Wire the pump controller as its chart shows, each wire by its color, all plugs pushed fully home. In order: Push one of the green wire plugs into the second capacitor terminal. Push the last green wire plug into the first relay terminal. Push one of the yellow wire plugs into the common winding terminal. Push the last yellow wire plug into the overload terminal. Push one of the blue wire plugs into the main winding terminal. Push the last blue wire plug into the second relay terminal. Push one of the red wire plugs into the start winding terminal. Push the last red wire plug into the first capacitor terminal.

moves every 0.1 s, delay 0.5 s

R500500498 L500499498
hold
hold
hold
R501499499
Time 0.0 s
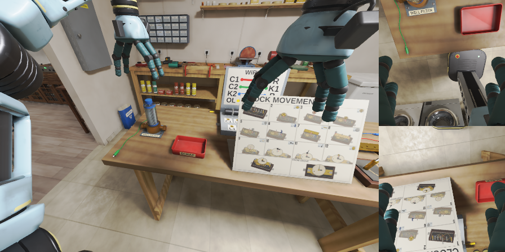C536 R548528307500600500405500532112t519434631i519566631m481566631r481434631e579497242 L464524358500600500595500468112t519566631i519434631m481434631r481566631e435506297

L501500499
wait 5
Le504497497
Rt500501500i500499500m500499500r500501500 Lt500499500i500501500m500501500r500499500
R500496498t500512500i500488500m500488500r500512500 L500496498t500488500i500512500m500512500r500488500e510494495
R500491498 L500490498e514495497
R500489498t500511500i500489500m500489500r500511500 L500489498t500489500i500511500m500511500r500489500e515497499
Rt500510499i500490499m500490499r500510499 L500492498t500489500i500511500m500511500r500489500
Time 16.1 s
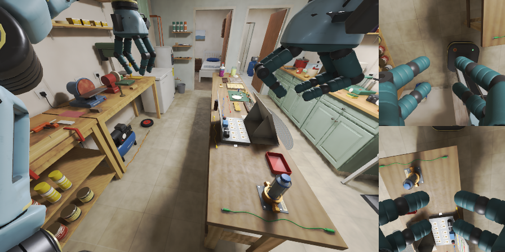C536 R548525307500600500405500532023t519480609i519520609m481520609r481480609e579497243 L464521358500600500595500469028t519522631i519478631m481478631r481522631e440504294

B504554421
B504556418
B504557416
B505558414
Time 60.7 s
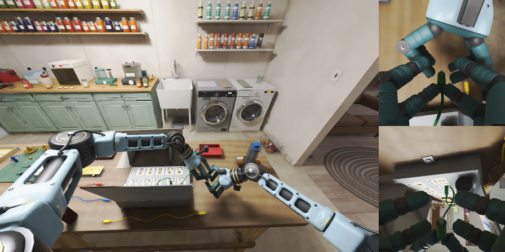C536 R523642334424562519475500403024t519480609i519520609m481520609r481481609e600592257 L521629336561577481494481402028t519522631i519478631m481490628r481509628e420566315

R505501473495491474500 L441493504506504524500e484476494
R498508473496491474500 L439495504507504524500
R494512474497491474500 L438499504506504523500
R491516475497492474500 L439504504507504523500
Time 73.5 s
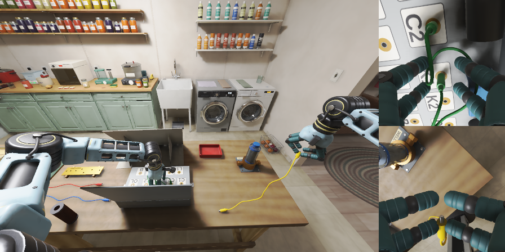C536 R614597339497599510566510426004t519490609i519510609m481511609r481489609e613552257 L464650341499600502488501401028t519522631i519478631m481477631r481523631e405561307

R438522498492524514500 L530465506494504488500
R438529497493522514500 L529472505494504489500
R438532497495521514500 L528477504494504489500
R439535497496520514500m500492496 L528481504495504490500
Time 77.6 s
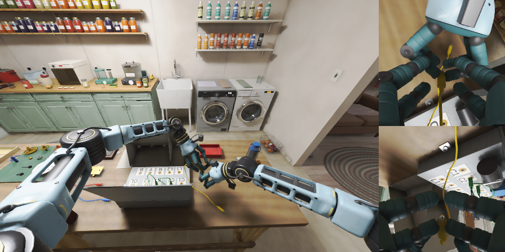C536 R519634340441571539445501416004t519490609i519510609m481511609r481489609e602577265 L516621343556572459461479410028t519522631i519478631m481478631r481523631e426567318

Lm500509497r500491497
Lm500509497r500491497
Rr500510493 Lm500508497r500492497
Rm500491494 Lm500508497r500492497
Lm500508496r500492496
hold
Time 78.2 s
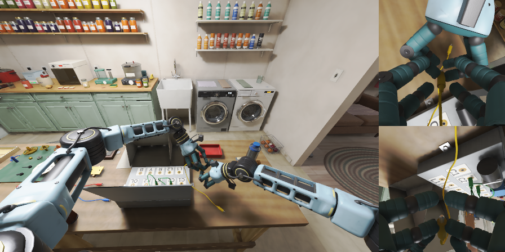C536 R519634340441571539445501416004t519490609i519510609m481511609r481489609e602577265 L516621343556572459461479410028t519522631i519478631m481484630r481516630e426567318

hold
Rt500490500i500510500m500501495r500499495
Rm500503495r500498495
Rm500504496r500496495
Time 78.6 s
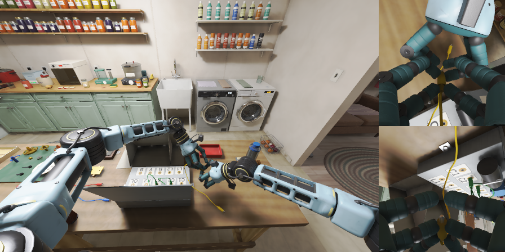C536 R519634340441571539445501416004t519490609i519510609m481511609r481490609e602577265 L516621343556572459461479410028t519522631i519478631m481491628r481509628e426567318

Rm500505498r500496497
Rm500506502r500494502
Rm500505503r500494504
Rm500504503
Rm500502502r500497503
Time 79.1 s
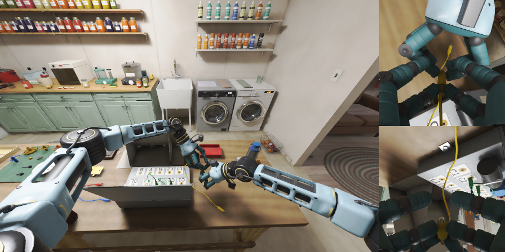C536 R519634340441571539445501416020t519481609i519517609m481513606r481488606e602577265 L516621343556572459461479410028t519522631i519478631m481491628r481509628e426567318

hold
Rm500501501
R503496496499500499500
R510491492498500498500
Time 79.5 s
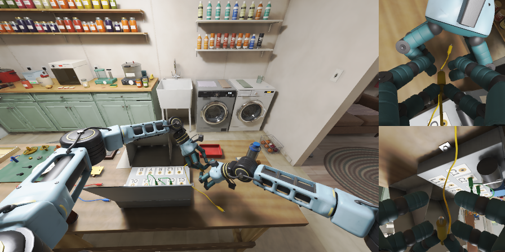C536 R519634340441571539445501416024t519480609i519520609m481518607r481482607e602577265 L516621343556572459461479410028t519522631i519478631m481491628r481509628e426567318

R519490484496500493500
R529493474492500487500
R534502466488499481500e513475495
R535512463485499478500e508478498
R533522463484499476500
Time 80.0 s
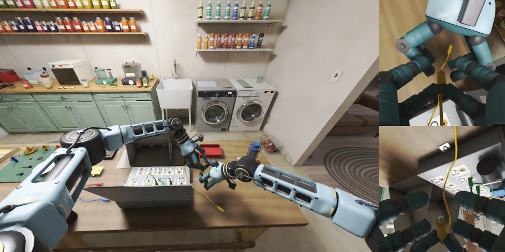C536 R519634340442572538445500416024t519480609i519520609m481520609r481480609e603577264 L516621343556572459461479410028t519522631i519478631m481491628r481509628e426567318

R530530464484500476500
R527536466485500476500
R524540469485500477500
R520541473486499478500
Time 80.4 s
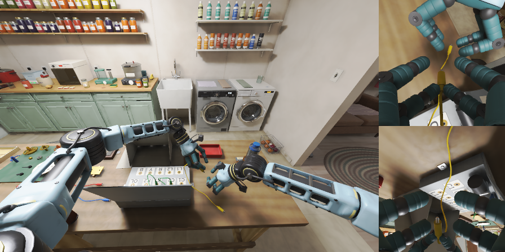C536 R529632331453583531446501416024t519480609i519520609m481520609r481480609e607571262 L516621343556572459461479410028t519522631i519478631m481491628r481509628e426567318

R516540479488499481500
R510535485491500486500
R506527491495500491500
R502517495
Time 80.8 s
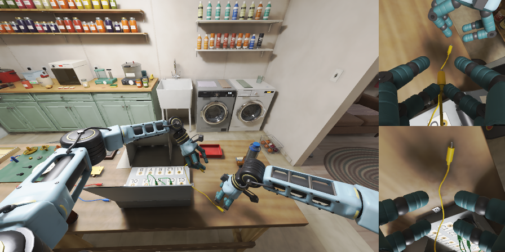C536 R539643319477596515446500416024t519480609i519520609m481520609r481480609e607567263 L516621343556572459461479410028t519522631i519478631m481491628r481509628e426567318

R501509497
hold
R501500499500500500500
hold
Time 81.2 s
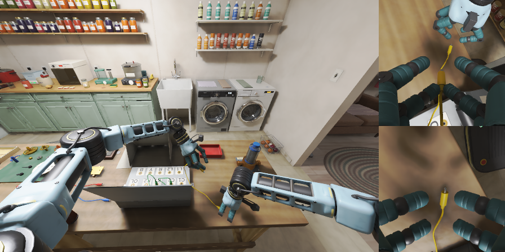C536 R545656312497600501446499416024t519480609i519520609m481520609r481480609e602570267 L516621343556572459461479410028t519522631i519478631m481491628r481509628e426567318

hold
R499504498500503500500
R498508497500507500500
R498511496500510500500
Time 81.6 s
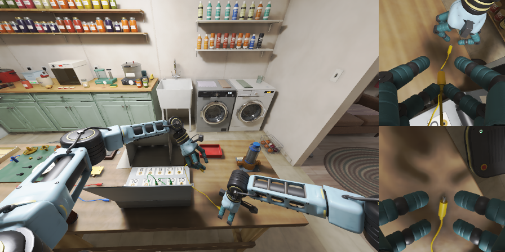C536 R545660312500600500446500416024t519480609i519520609m481520609r481480609e600572268 L516621343556572459461479410028t519522631i519478631m481491628r481509628e426567318

R498513496500510500500
R499517497
R500520498501503500500
R500518499501501500500
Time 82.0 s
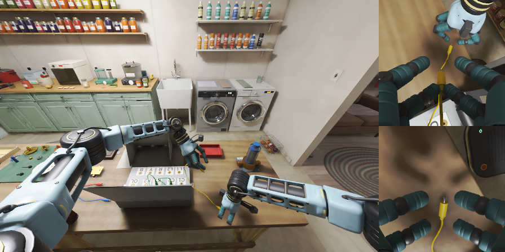C536 R545660311500600500445500417024t519480609i519520609m481520609r481480609e600573268 L516621343556572459461479410028t519522631i519478631m481491628r481509628e426567318

R500514499
R500508499
R500505499
hold
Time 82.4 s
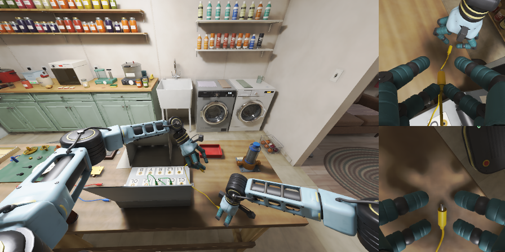C536 R544666311500600499437499423024t519480609i519520609m481520609r481480609e598575268 L516621343556572459461479410028t519522631i519478631m481491628r481509628e426567318

hold
hold
Rt500505500i500495500m500495500r500505500
hold
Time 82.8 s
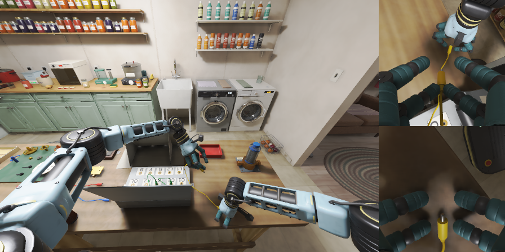C536 R544670311500600500436500423024t519480609i519520609m481520609r481480609e597578268 L516621343556572459461479410028t519522631i519478631m481491628r481509628e426567318

Rt500505500
Rt500505500i500495500m500495500r500505500
Rt500505500i500495500m500495500r500505500
Rm500495500
Rt500501499i500497498m500497498r500503498
Rt500502498i500496497m500495497r500505497
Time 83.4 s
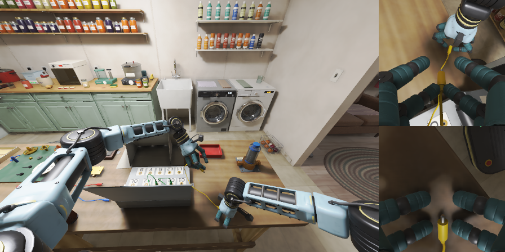C536 R544671311500600500436500423018t519483609i519517609m481517609r481483609e597579269 L516621343556572459461479410028t519522631i519478631m481491628r481509628e426567318

R501501499t500503497i500494495m500493495r500507495
hold
Rt500503499i500496498m500493496r500507496
Rm500493496r500507496
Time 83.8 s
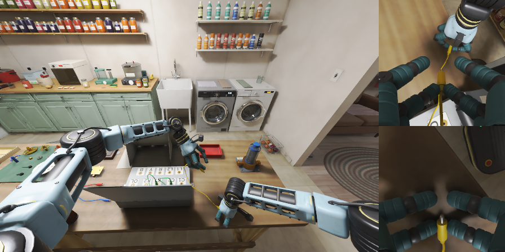C536 R544671311500600500436500423006t519489609i519512609m481512609r481488609e597579269 L516621343556572459461479410028t519522631i519478631m481491628r481509628e426567318

hold
Rt500497503i500504504m500499501r500501501
Rr500501502
Ri500504504m500499502
R500499499m500498501
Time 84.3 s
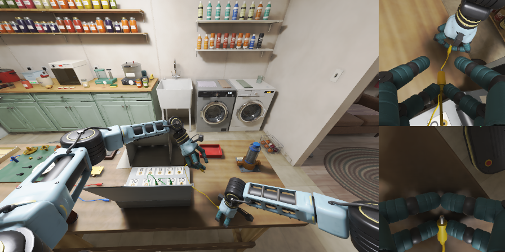C536 R545671311500600500436500423000t519492606i519506604m481511608r481489608e597579268 L516621343556572459461479410028t519522631i519478631m481491628r481509628e426567318

R499490500500499501500 L498500499500500501500
R497478502502498502500m500497500r500502500 L494501500502500503500
R491463508505494506500r500503499 L482501502505499509500e493488499
R484452515508489510500 L468501504509499514500e486481497
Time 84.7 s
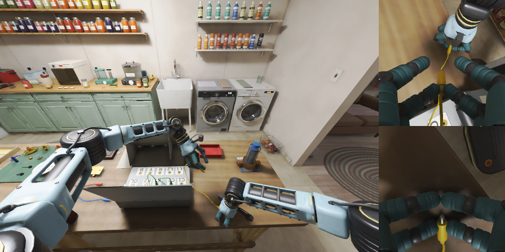C536 R545671311500600500436500423001t519490608i519508607m481512609r481489609e597579269 L516621343556572459461479410028t519522631i519478631m481491628r481509628e427567318

R476448522509486514500m500496498 L454502507511499518500
R472450526509485516500m500496497r500504498 L445502510512499520500
R469455529509485516500 L440503512512499520500
R467460530508485517500r500504497 L438504513512499520500
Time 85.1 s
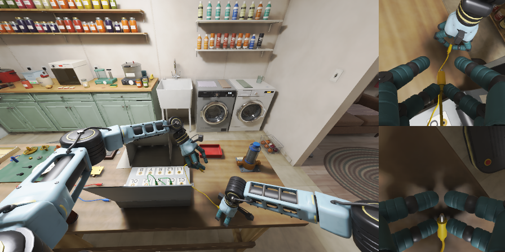C536 R544668311499600501437500422004t519489609i519510609m481512611r481488611e598577268 L515621343555573460462479410028t519522631i519478631m481491628r481509628e426566317

R466464530507486517500m500496497 L437506512511499520500
R466466529507486517500m500496496r500504496 L437507512511499520500
R466468528506486517500 L438511512511499520500e483491489
R467470527506486517500r500505496 L439516512511499520500
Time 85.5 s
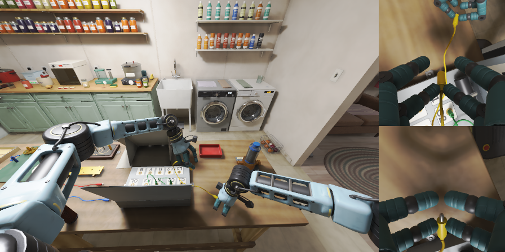C536 R537651318485598509449500414005t519489609i519510609m481511611r481488611e601571268 L502622346542586470466484407028t519522631i519478631m481491628r481509628e420560316

R468472526505486517500m500495496 L442523511511499520500
R470475524504486517500 L447531510511499520500
R475480519503488516500 L458536507510499518500
R482486513503490513500m500495496 L471538505508499515500
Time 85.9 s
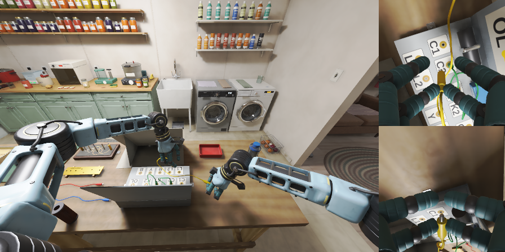C536 R525638329464593513464499407005t519489609i519510609m481511610r481489610e599571270 L480624351522596483471489405028t519522631i519478631m481491628r481509628e411556311

R490491507502494509500 L484533502505499510500
Rr500505497 L493525500
L498515498
Rr500506496
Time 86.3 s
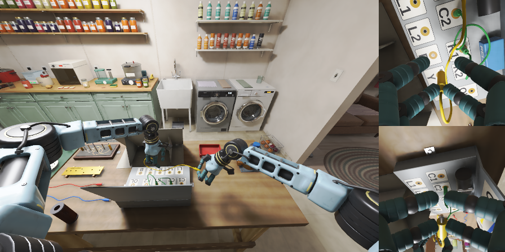C536 R514629339445583510481499402005t519489609i519510609m481511609r481489609e592574274 L460632356500600496474496404028t519522631i519478631m481491628r481509628e406555308

Rm500494496
hold
hold
hold
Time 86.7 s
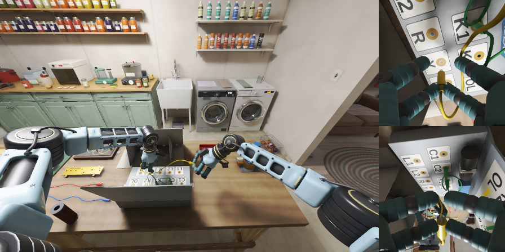C536 R509625342435576506490499400005t519489609i519510609m481511609r481489609e587576275 L452643358487599502475499403028t519522631i519478631m481491628r481509628e407558308

hold
hold
R501499498r500507496
R502499498
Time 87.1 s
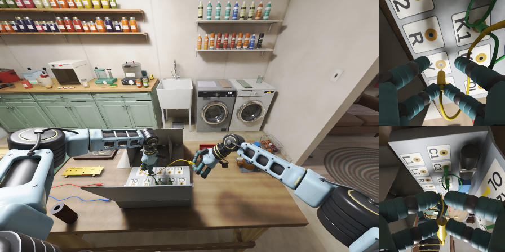C536 R509625342435575506490500400005t519489609i519510609m481511609r481489609e587576275 L452645358486599503475499403028t519522631i519478631m481491628r481509628e407559309

Rm500493496
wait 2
L500503500500500498500
L499508500499500496500
Rr500507496 L499510500499500496500
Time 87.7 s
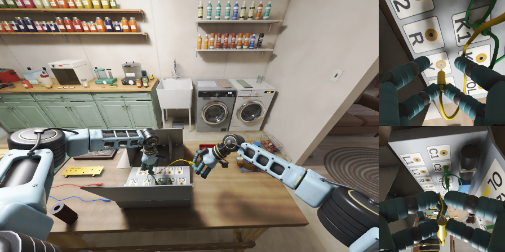C536 R509625342435575506490500400005t519489609i519510609m481511609r481489609e587576275 L452645358486599503475499403028t519522631i519478631m481491628r481509628e407559309

L499510499
L500507499
L501505499
Rm500492495
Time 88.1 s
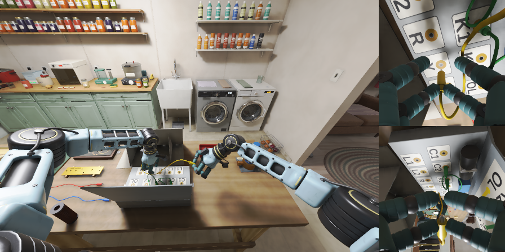C536 R509625342435575506490500400005t519489609i519510609m481511609r481489609e587576275 L452646358487599503475499403028t519522631i519478631m481491628r481509628e407559309

hold
L500500498
R500499499r500508495
hold
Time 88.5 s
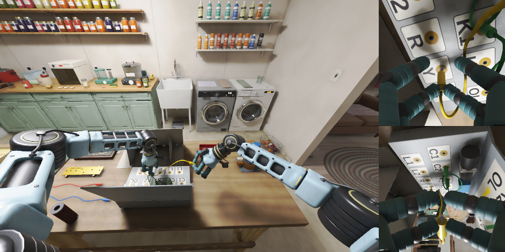C536 R509625342435575506490500400005t519489609i519510609m481511609r481489609e588576275 L451649358490600501475499403028t519522631i519478631m481491628r481509628e407561309

hold
L501502499
L501505499
L501508499
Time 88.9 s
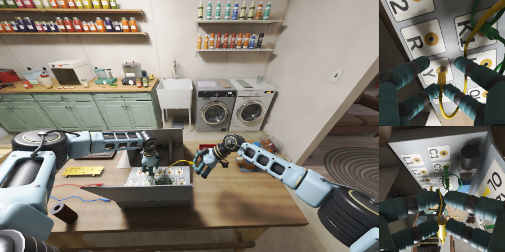C536 R509625342435575506490500400005t519489609i519510609m481511609r481489610e587576275 L451650358490599502475499403028t519522631i519478631m481491628r481509627e408561309

L500509499
Rr500508494 L500510499
L500511499
Rm500492494 L500510499
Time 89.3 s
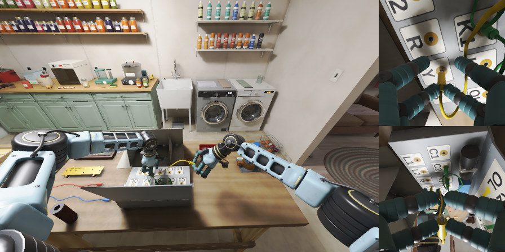C536 R509624342435575506490500400005t519489609i519510609m481511609r481489610e587576275 L451650358490599502475499403028t519522631i519478631m481491627r481509627e408561309

L500510498
Rm500491494 Lm500506498
L499510499
L499507499
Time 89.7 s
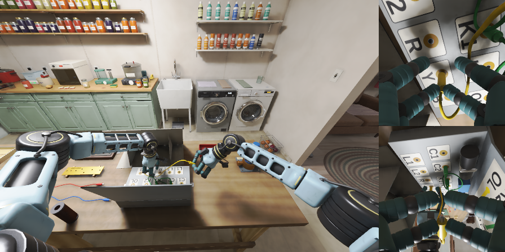C536 R509624343435575506490500400005t519489609i519510609m481511609r481489609e587576276 L451652359490599502475499403028t519522631i519478631m481491627r481509627e408562310

L499503499
L499500499
L499499499
Rr500508494 L499499499
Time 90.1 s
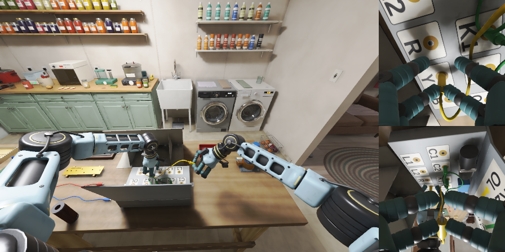C536 R509624343435575506490500400005t519489609i519510609m481511609r481489609e587577276 L451653359489599503475500403028t519522631i519478631m481491626r481509626e409563311

hold
hold
hold
Lm500484505r500515505
Lm500482505r500518505
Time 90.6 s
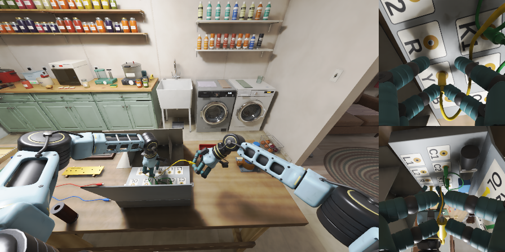C536 R509625343435575506490500400005t519489609i519510609m481511609r481489609e587576275 L451652359489599502475499403028t519522631i519478631m481491626r481510627e408562310

Lm500480505r500520505
L501497499m500492502r500508502
Rr500509493 L502487498500500499500m500501500r500499500
Rm500491493 L503474497499500498500r500496499e497489499
L507457496498497495500m500504499
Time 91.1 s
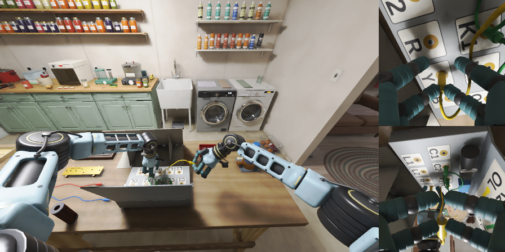C536 R509624343435575506490500400005t519489609i519510609m481511609r481489609e587576275 L451652358490599502475499403028t519522631i519478631m481490627r481510627e408562310

L513445495495495491500
L521439493493492487500
L528438491492491484500r500499500
L536442489491490481500
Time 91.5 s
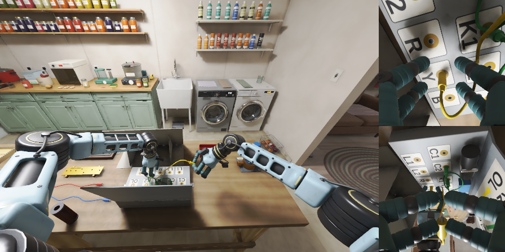C536 R509624342435575506490500400005t519489609i519510609m481511609r481489609e587576275 L451652358490600502475499403028t519522631i519478631m481474632r481526632e408562309

Rm500490493 L542446486491489479500
L547452485491488477500
L551457483492488476500
L555464482492487474500e499499499
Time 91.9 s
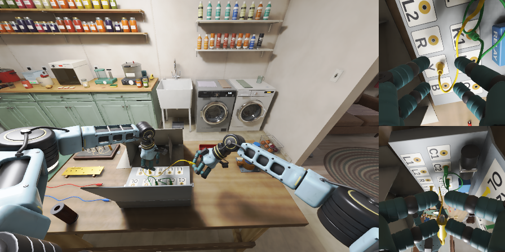C536 R509625342435575506490500400005t519489609i519510609m481511609r481490609e587576275 L455636357499600497480497402028t519522631i519478631m481478631r481523631e404557306

L557470482493487473500e499500499
L555478483494487474500
L550487485495488477500
L539496489497491483500
